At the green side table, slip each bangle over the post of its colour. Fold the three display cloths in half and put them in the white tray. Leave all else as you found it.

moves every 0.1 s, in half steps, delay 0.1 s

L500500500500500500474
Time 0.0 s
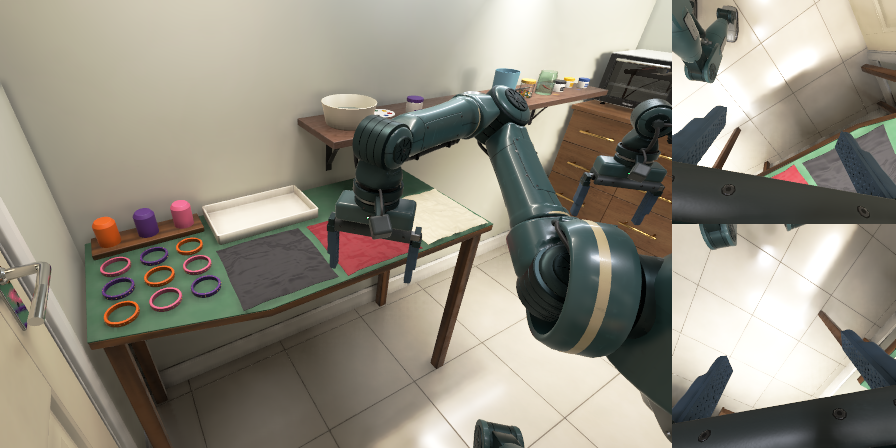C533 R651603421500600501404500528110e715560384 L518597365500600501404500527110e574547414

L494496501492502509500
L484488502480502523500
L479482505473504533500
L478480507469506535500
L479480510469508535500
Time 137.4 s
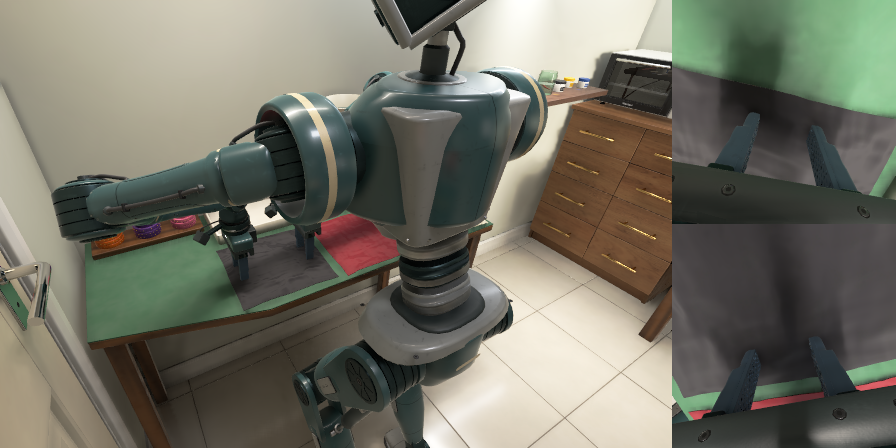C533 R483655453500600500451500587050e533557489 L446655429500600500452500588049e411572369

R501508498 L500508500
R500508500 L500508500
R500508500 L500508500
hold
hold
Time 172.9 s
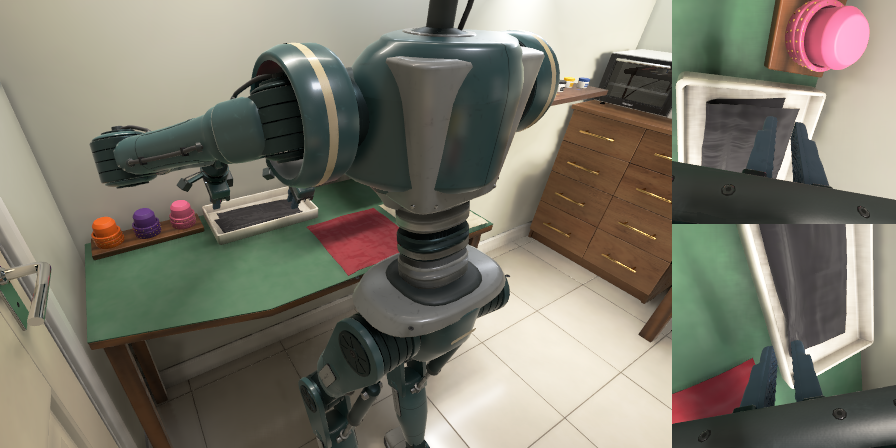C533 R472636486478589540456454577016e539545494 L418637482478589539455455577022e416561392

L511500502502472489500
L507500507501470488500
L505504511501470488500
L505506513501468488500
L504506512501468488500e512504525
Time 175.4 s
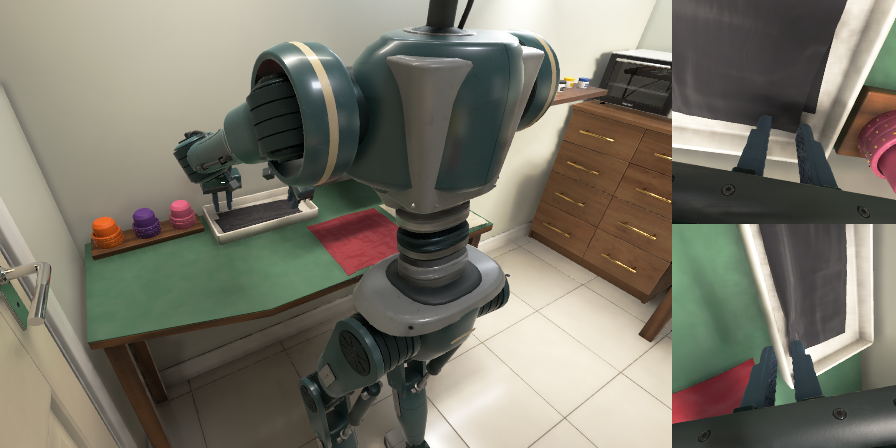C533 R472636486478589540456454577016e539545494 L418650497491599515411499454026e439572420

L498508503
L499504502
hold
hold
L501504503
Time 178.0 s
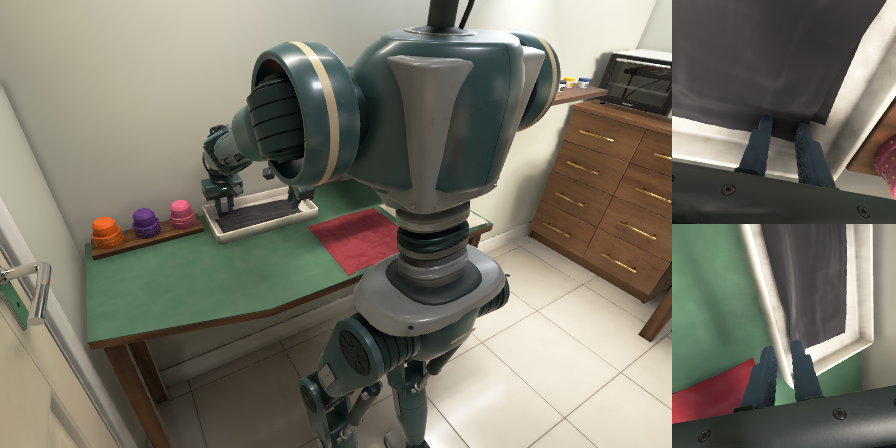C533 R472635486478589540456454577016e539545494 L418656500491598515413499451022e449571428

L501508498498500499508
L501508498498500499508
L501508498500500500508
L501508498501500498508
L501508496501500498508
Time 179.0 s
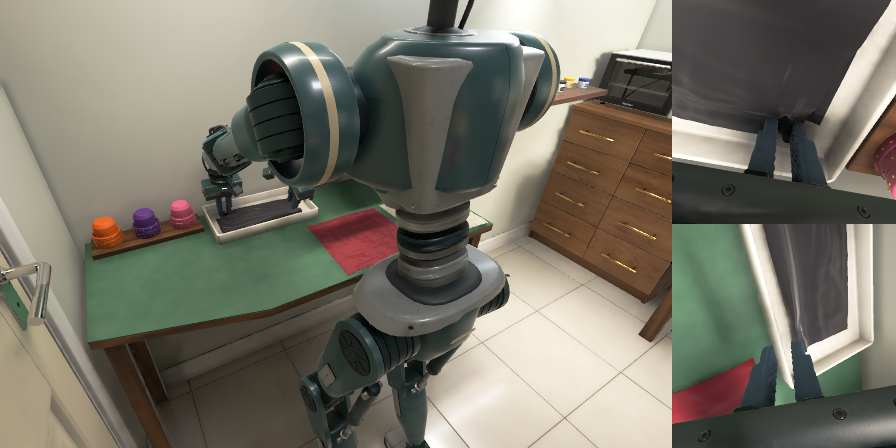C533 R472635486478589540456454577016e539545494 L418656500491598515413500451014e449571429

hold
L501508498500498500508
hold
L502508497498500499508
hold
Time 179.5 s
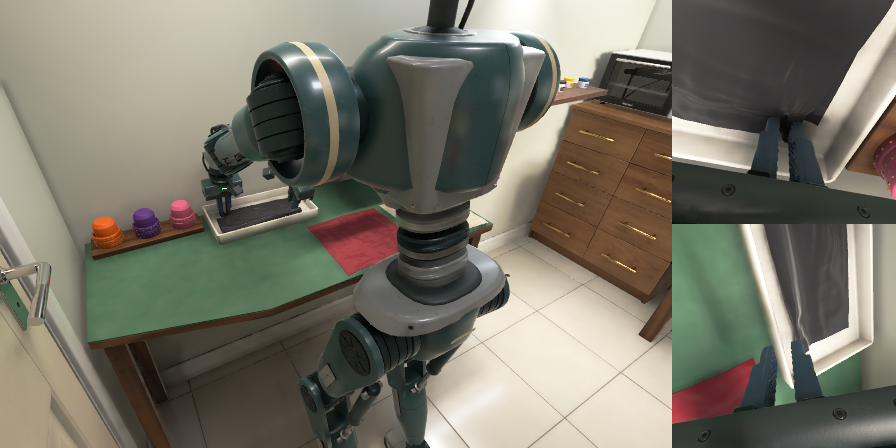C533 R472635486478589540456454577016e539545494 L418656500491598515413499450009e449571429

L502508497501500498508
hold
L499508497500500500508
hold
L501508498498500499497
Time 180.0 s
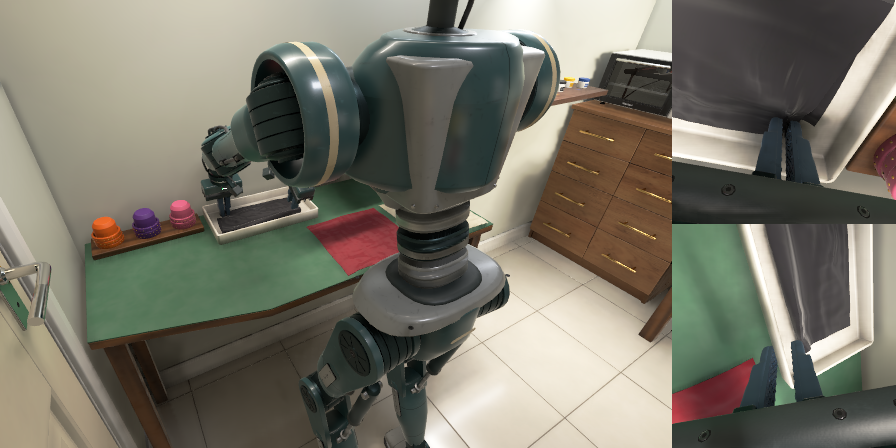C533 R472635486478589540456454577016e539545494 L418656500491598515413500451006e449571428

hold
hold
hold
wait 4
L502500497
L503492492
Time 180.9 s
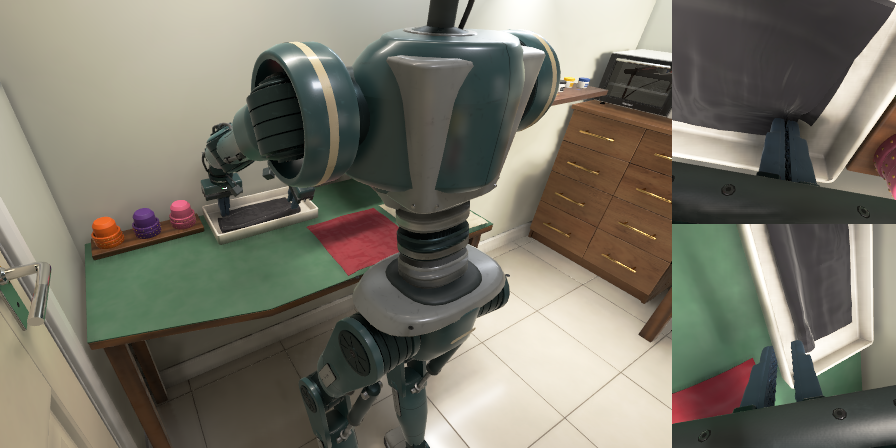C533 R472635486478589540456454577016e539545494 L418656500491599515413500451002e449571428

L502484489
L503476488e451498462
L506474484
L506474480
L508476477
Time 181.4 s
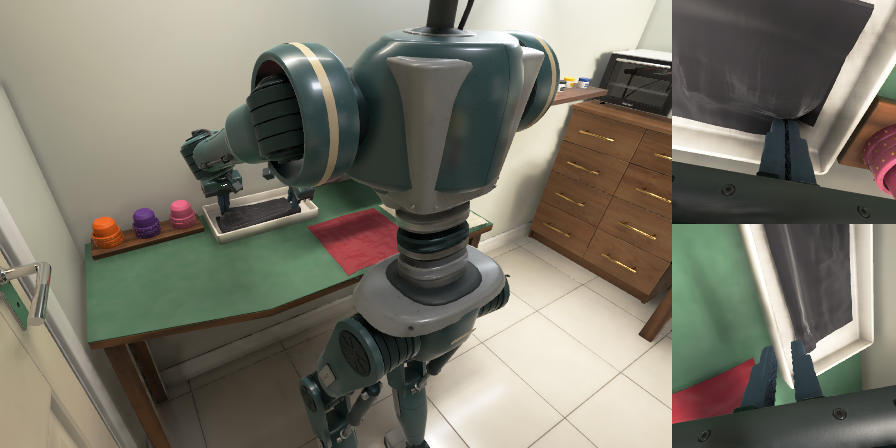C533 R472636486478589540456454577016e539545494 L419650496492599515413500451002e437572418

L507476476
L507480476
L507482478
L508486481500500500500
L504488486
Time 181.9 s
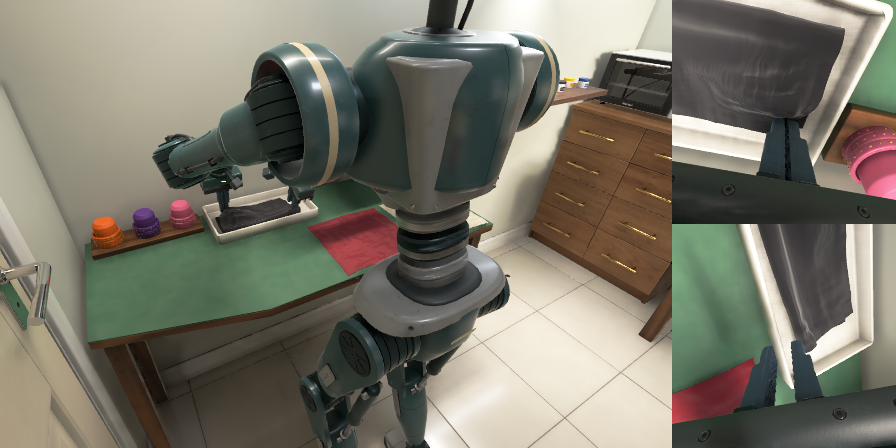C533 R472635486478589540456454577016e539545494 L421645490492599515413500451002e429571409

L501494491
hold
L500500500
L502500501
hold
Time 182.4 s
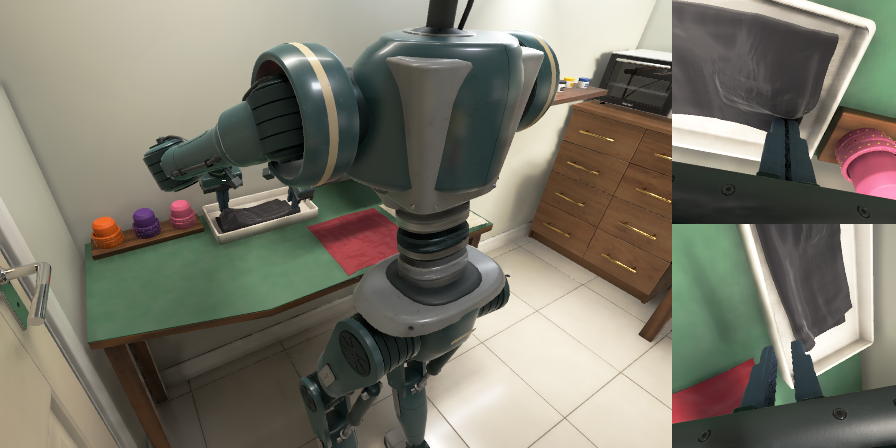C533 R472636486478589540456454577016e539545494 L422644489492599515413500451002e428571408

hold
hold
L499504502
L498508503
L497512505
L495512504
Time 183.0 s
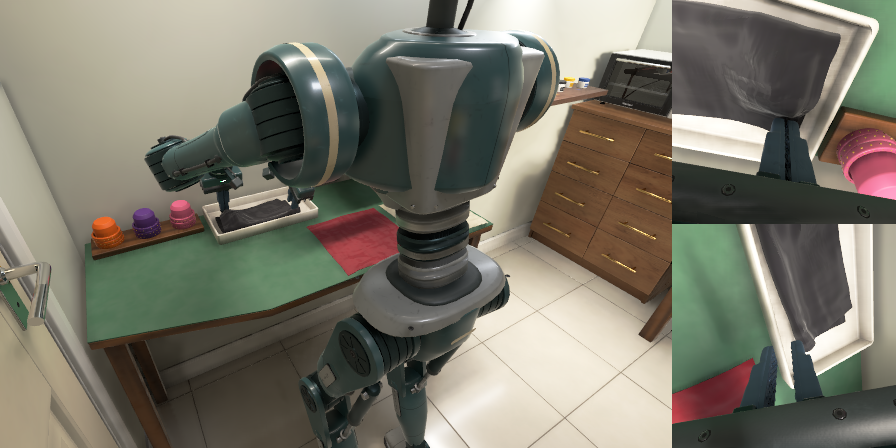C533 R472636486478589540456454577016e539545494 L422645489492599515413500451002e429571409

L495514504
L496516507
L494516508
L493516507
L494516506
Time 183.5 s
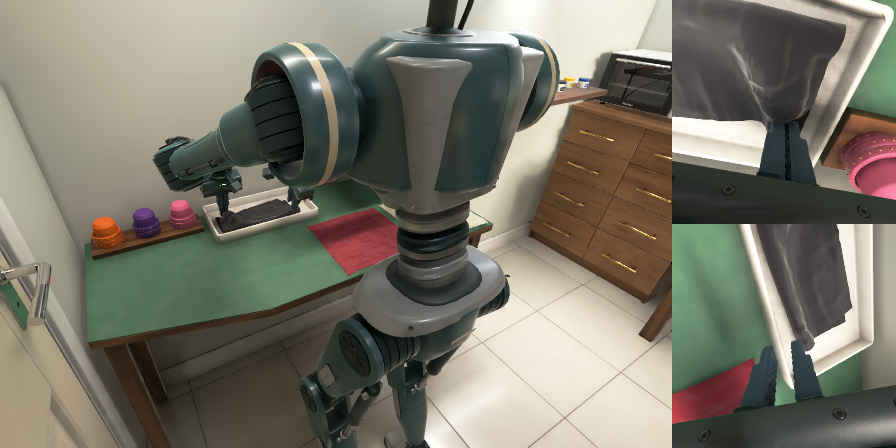C533 R472636486478589540456454577016e539545494 L420649491492599515413500451002e432572412

L496516507
L494514506
L496512507
L494510506
L497508505
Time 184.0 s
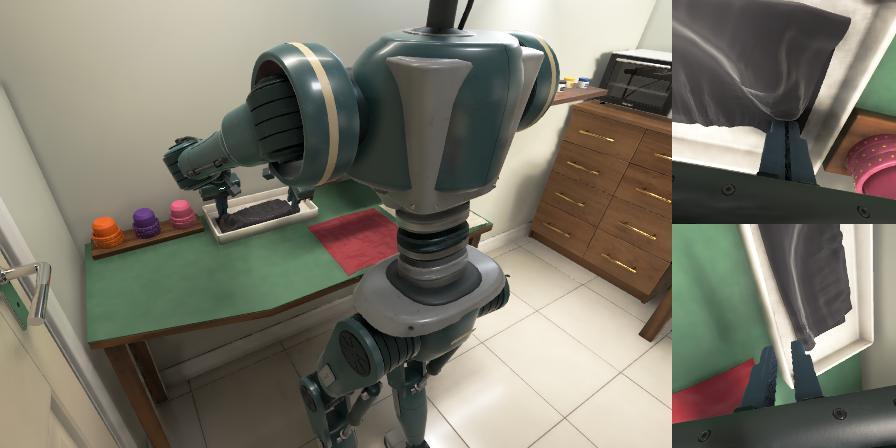C533 R472636486478589540456454577016e539545494 L418652492492599515413500451002e435573415

L496504502
L497502501
hold
hold
L500500500500500500522
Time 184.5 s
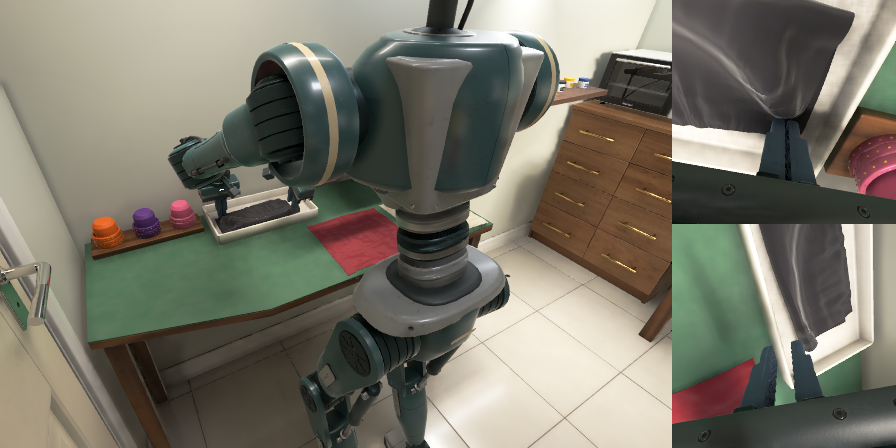C533 R472636486478589540456454577016e539545494 L418653493492599515413500451002e436573416

hold
hold
hold
hold
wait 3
L500494500
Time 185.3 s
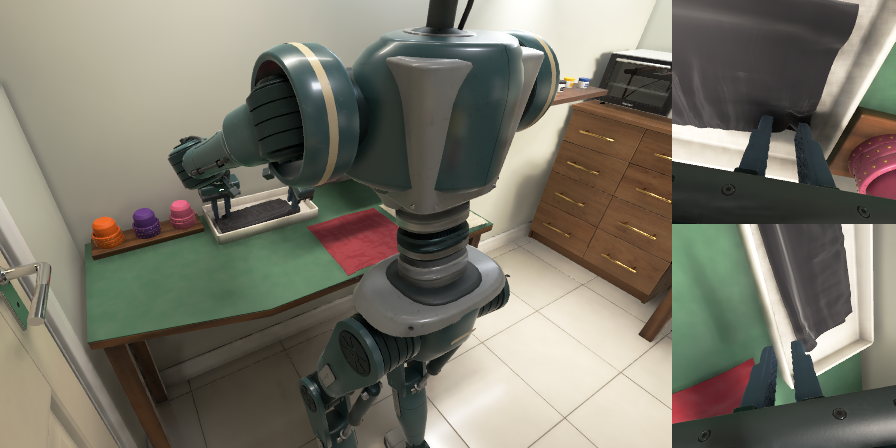C533 R472636486478589540456454577016e539545494 L418653493492599515413500451024e436573416

L500490500
L500486500
L501484498500502500500
L501482498499514504500
L501480498499526509500
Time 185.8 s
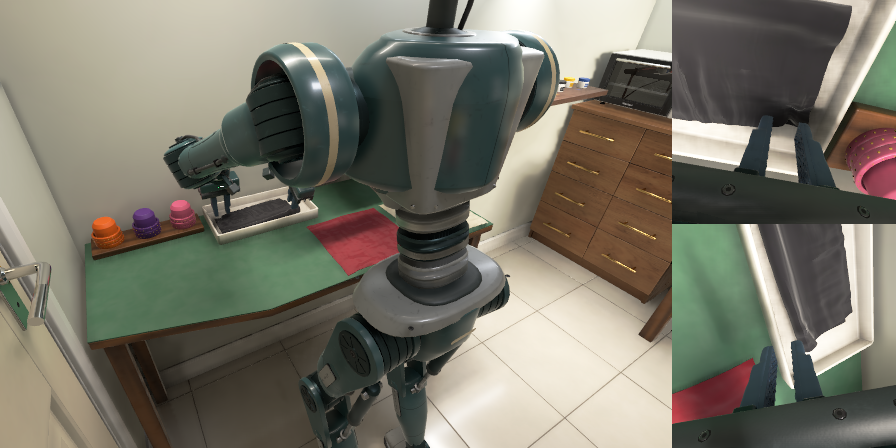C533 R472636486478589540456454577016e539545494 L418650493491598515411499454024e434572414

L501480496498534511500
L501478496498534511500
L503478495498534511500
L504476493499534509500
L504476491498536511500e477482480
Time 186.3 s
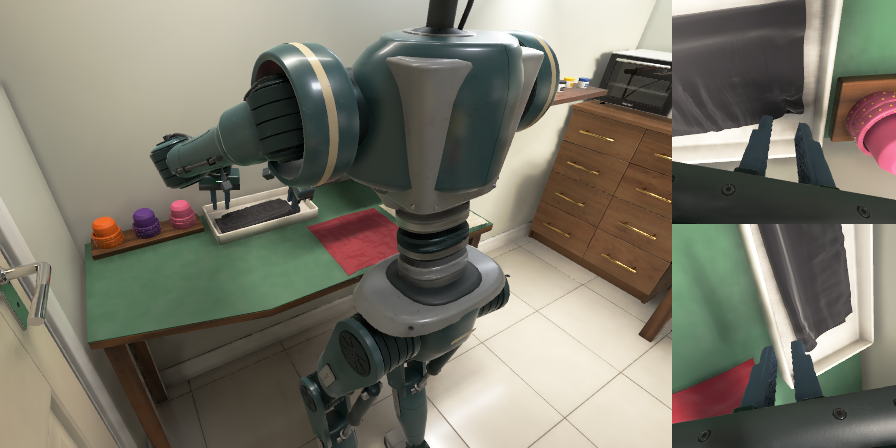C533 R472636486478589540456454577016e539545494 L419644491487598517402490483024e429570410

L505478489499536512500
L506478487499534512500
L507478486498534511500
L507478486498536511500
L508480484498536511500
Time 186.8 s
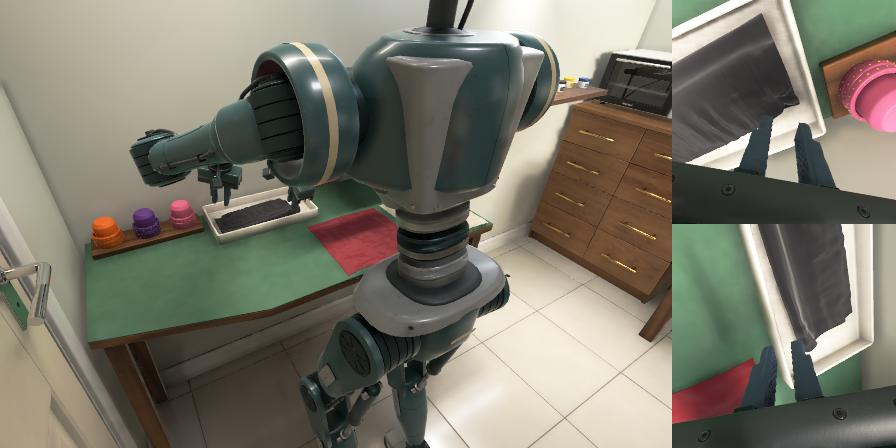C533 R472636486478589540456454577016e539545494 L421638488483596521403480515024e423566404

L507482483498534511500
L508484481498534511500
L508486481498536511500
L508486481498536511500
L508486484499536512500
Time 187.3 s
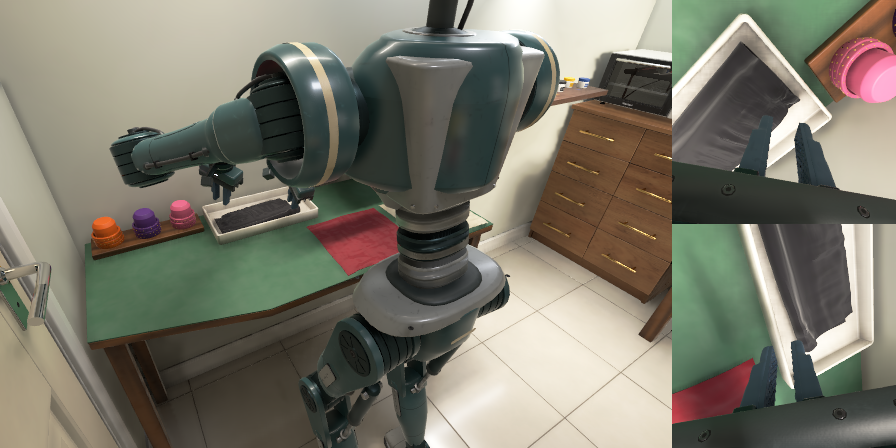C533 R472636486478589540456454577016e539545494 L423634483481595526415471545024e419564398

L509488482499534512500e485482480
L508492481498534511500
L507492483498534511500
L507494486498534511500
L506494487498534511500
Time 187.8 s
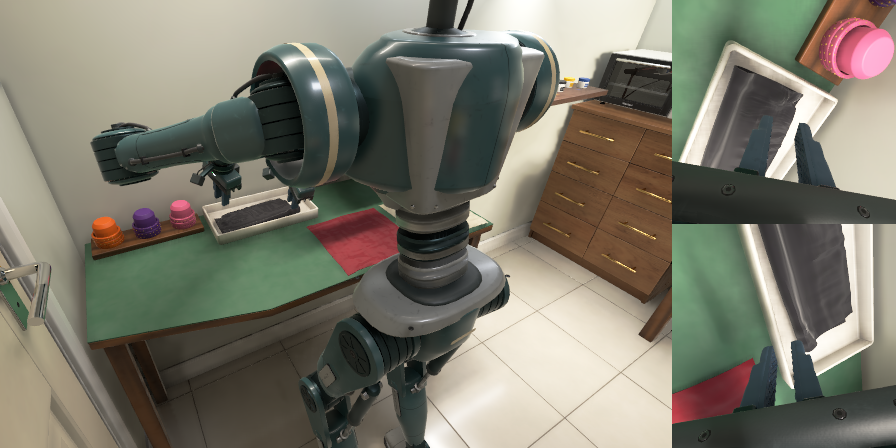C533 R472636486478589540456454577016e539545494 L425632478480593531437464568024e416560392

L505494489498534511500
L504496491498532511500
L502498494498520506500
hold
hold
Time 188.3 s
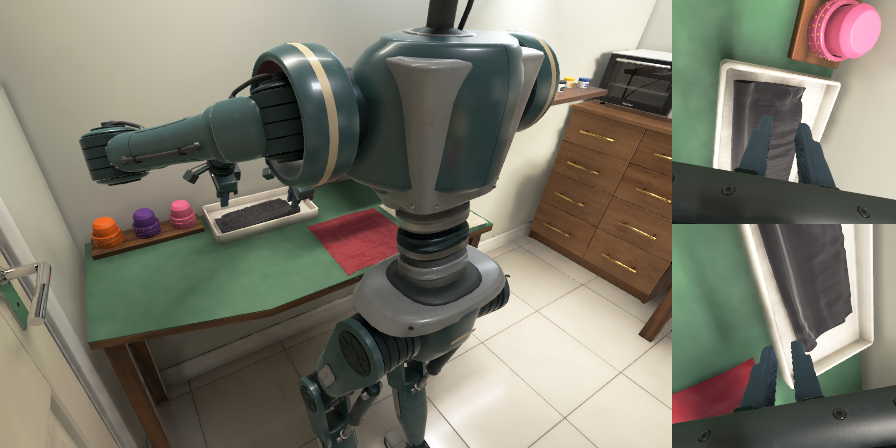C533 R472636486478589540456454577016e539545494 L426631476481592534455461581024e414559389

hold
R508500488497500498526 L509500487498500499518
R515498478494502498500 L520500475497500498500
R522496471492502497500 L525498466495500497500
R527496467492500497500e507492504 L528498466495500497500
R532496466493500496500e508490506 L533500462495500497500
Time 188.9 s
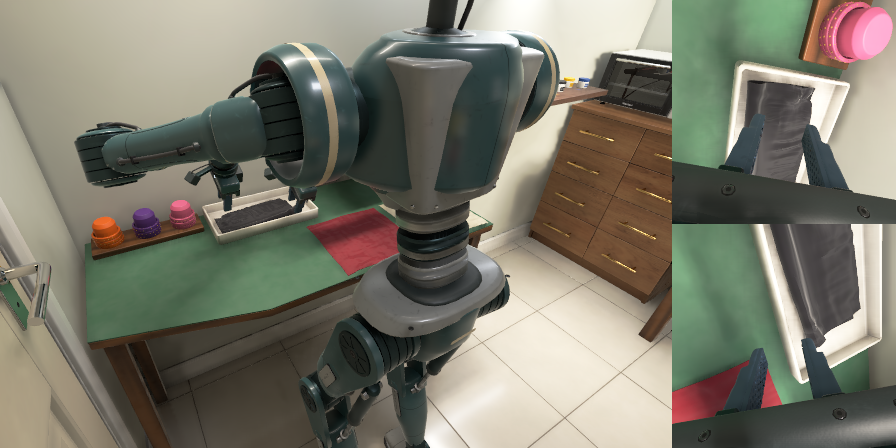C533 R476635482480591536456458580042e540544495 L430630471483593532455464582042e414558386

R537496467493500496500e512492508 L538500461493500496500
R543498469492500494500e515496510 L546502461492500497500
R548496472492500494500e520494513 L552500462492500497500
R556498475492500494500e525490517 L558502464492500497500
R561498481491500496500 L561502466492500494500
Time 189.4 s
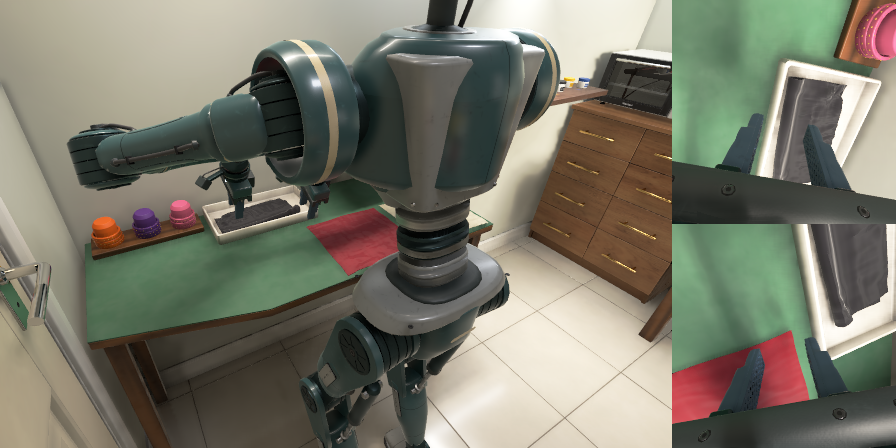C533 R486634474483594530454466582042e545542498 L441630461486595526454470583042e413559384

R564496487489500495500 L568500471492500494500e506506516
R566496491490500493500 L573500474492500494500e511506527
R570500496490500493500 L577504482493500496500
R571502502492500494500 L578506485492500494500
R571500509492500494500 L579506490491500496500
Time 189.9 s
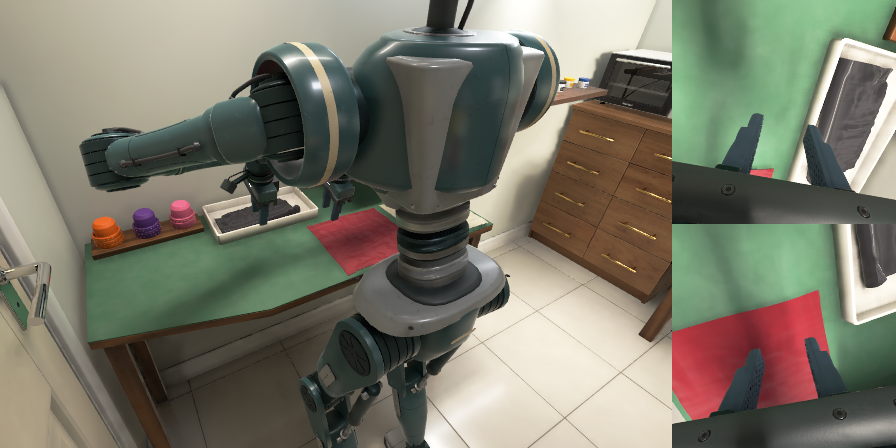C533 R504634471488597522453475585042e557540504 L459630454490598519452478585042e416562390

R569502512490500493500 L580506496491500496500
R568504517490500493500 L579506500493500496500
R565504517489500495500e586512515 L578506506493500496500
R564504519491500496500e597528510 L577508508492500494500
R562506522492502494500e595524506 L573510510492500494500
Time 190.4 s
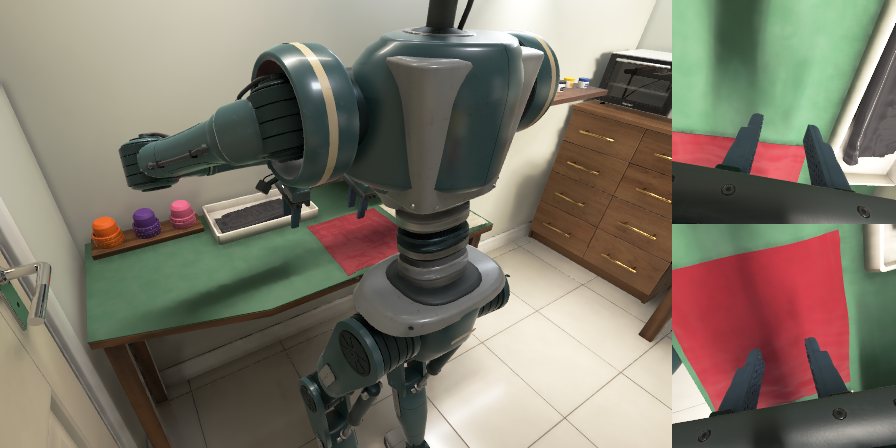C533 R521634475492599513452485586042e578541508 L480632454493599512452486587042e425569404

R556508524492500494500e582516500 L567512511493500496500
R552508523492500494500e575512495 L562512515493500496500
R550508522492500494500e568508492 L559512516493500496500
R547508524493500496500e558496493 L557512516493500496500
R540510522493500496500e552502491 L550514515493500496500
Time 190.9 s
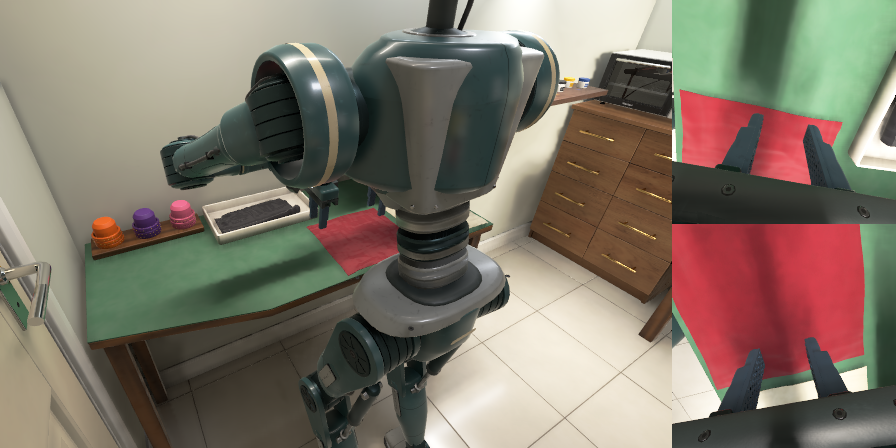C533 R536636481497600506452494587042e596543507 L497635458497600505451494587042e436574415

R537510520493500496500e551510489 L543514515495500497500
R532512517493500496500 L538514516495500497500
R529510515495500497500 L533514512495500497500
R516506508497500498500 L519510508
R505502503
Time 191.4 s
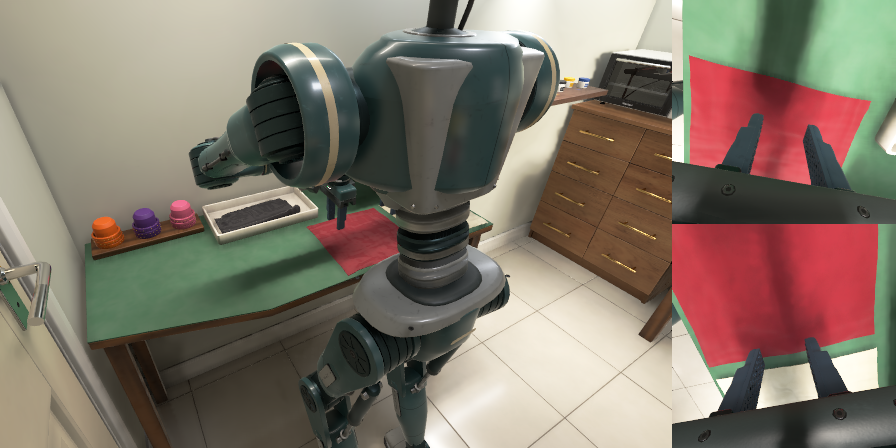C533 R545639485500600500451500587042e605545504 L507639461500600500451500587042e444577421

hold
hold
R500512500 L497512498
R498526499 L494526494
R498536499 L494536494
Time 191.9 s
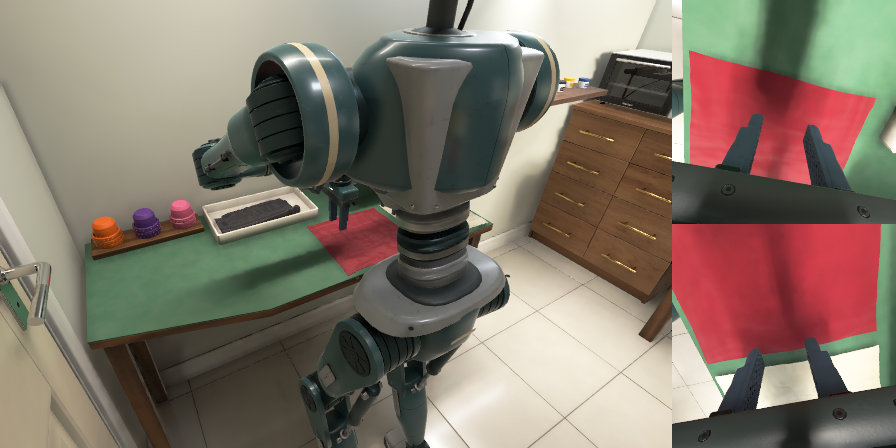C533 R545640485500600500451500587042e604546505 L507640461500600500451500587042e444578420

R498538499 L496540495
R498538499 L498540496500502500500
R499538497 L498540499
R500536500 L500538500
R500532500 L500532500
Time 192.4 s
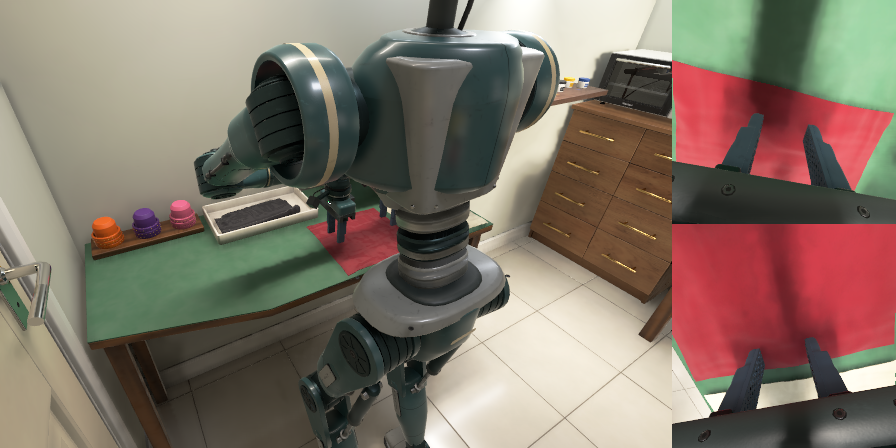C533 R544650485500600500451500587042e601552505 L506650460500600500452500588042e445582418

R500522500 L498522499
R500512500 L501514498
R498508499 L500510500
R498508499 L500508500499500502500
R500508500 L499508502
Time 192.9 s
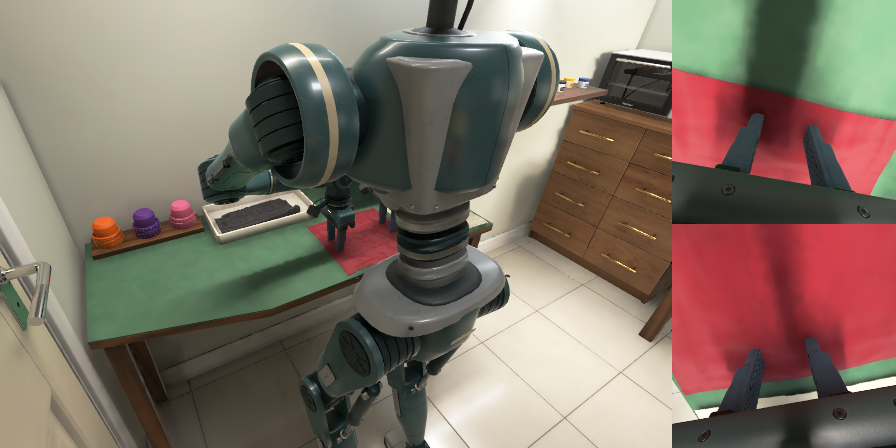C533 R544655485500600500451500587042e600554504 L506655460500600500452500588042e446583417

R500508500 L500508500
R500508500 L500508500
R500508500 L500508500
hold
R500506500499502502500
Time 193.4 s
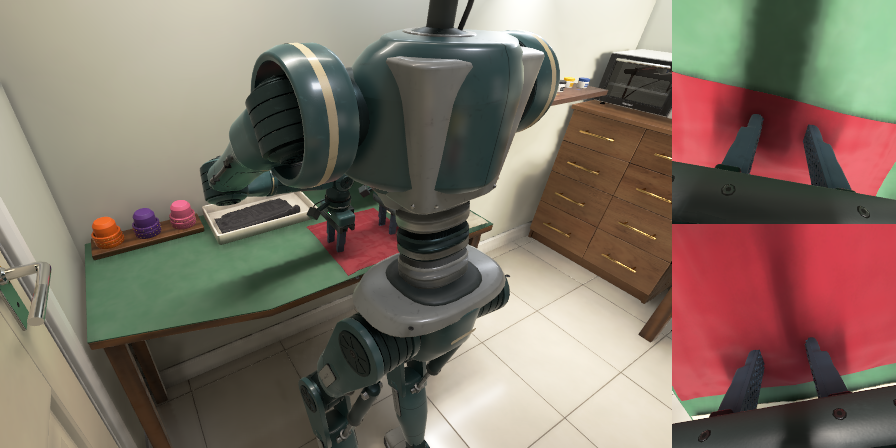C533 R544656485500600500451500587042e599555504 L506657460500600500452500588042e447584417

hold
R502506501500500500500
hold
hold
R500506500498500499497 L500506500502500501497
L500506500502500501496e498496503
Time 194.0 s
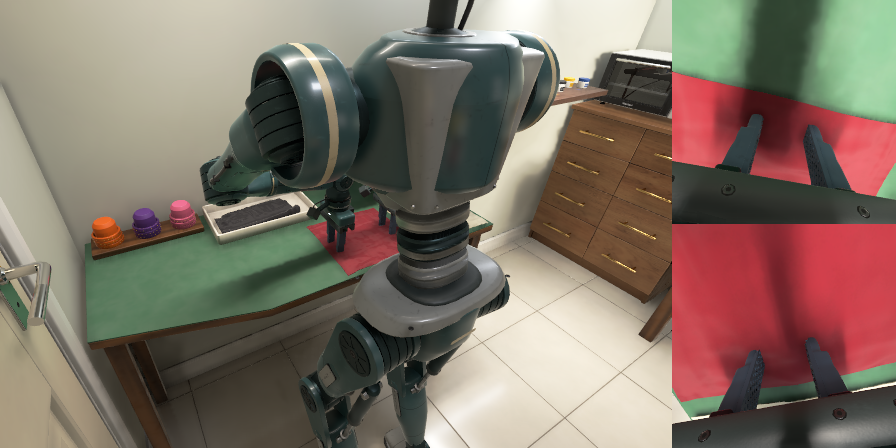C533 R544656485500600500452500588042e600555504 L506657460500600500452500588042e447584417

R500506500500500500497
L498506503500500500497
R503506499498500499497
L497504505502498501497
R503506499500500500497
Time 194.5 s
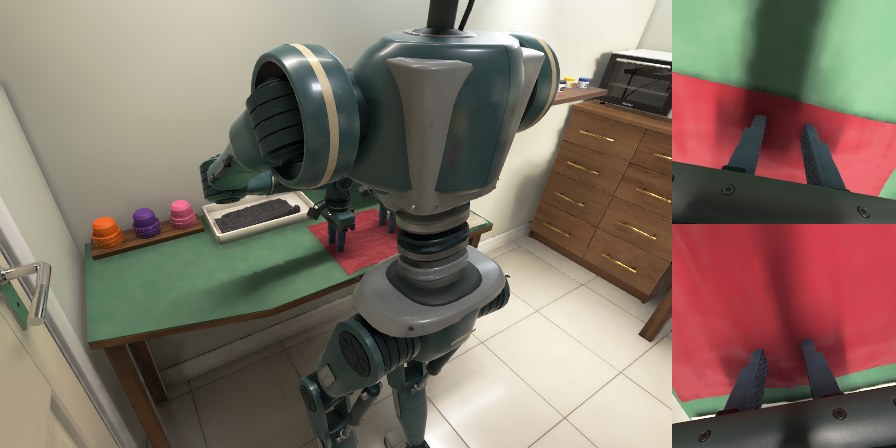C533 R544656485500600500452500588035e599555504 L506657459501600499453501588033e447583418

L498504503502500501497
R503506499498500499497 L498504503502500501500
R503506499 L498504503502500501497
R503506499500500500497
L496504502502500501497
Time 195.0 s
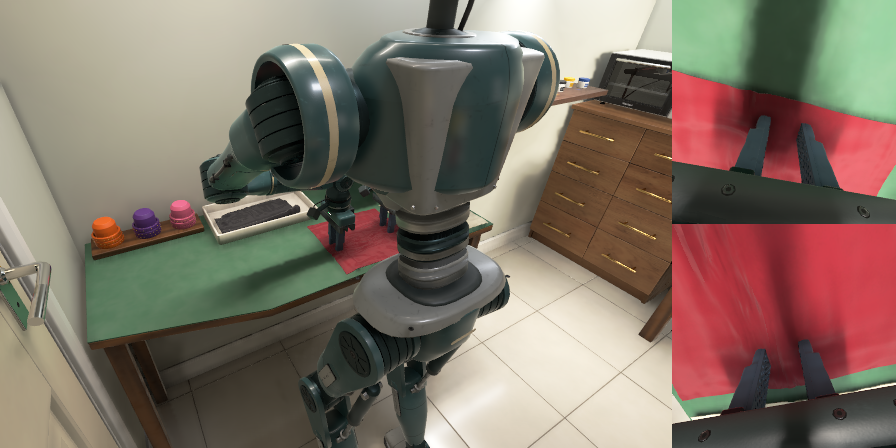C533 R544656485500600500452500588027e600555504 L506657460500600499452501588028e447583418

R503506499498500499497
L496506502502498501497
R503506499500500500497
L496504502502500501497
R504506498498500499497
